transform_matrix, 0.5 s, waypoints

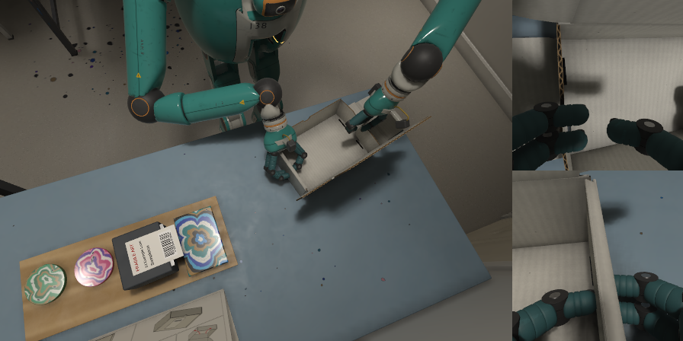R 507 -125 21, 70 -1 -71, 0 -100 1, 5, tips 0 -9 127, 12 13 130, -12 13 130. L 488 86 82, 0 -24 -97, 0 -97 24, 14, tips 0 16 129, 12 -15 130, -12 -15 131. Base. Camera 671 -354 742, -28 20 -94, 47 88 4
right matrix: 0.709 -0.004 0.705 0.507 0.002 -1.000 -0.008 -0.125 0.705 0.007 -0.709 0.021; gripper: 0.005; thumb: 0.000 -0.009 0.127; index: 0.012 0.013 0.130; middle: -0.012 0.013 0.130
left matrix: 1.000 0.001 0.004 0.488 0.002 -0.971 -0.238 0.086 0.004 0.238 -0.971 0.082; gripper: 0.014; thumb: 0.000 0.016 0.129; index: 0.012 -0.015 0.130; middle: -0.012 -0.015 0.131
base: 0.000 0.000 0.000

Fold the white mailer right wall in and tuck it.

right matrix: 0.643 0.020 0.766 0.507 0.005 -1.000 0.022 -0.126 0.766 -0.011 -0.643 0.001; gripper: 0.000; thumb: 0.000 -0.005 0.125; index: 0.012 0.007 0.127; middle: -0.012 0.007 0.128
left matrix: 1.000 0.001 0.003 0.489 0.002 -0.971 -0.237 0.085 0.002 0.237 -0.971 0.080; index: 0.012 -0.016 0.131
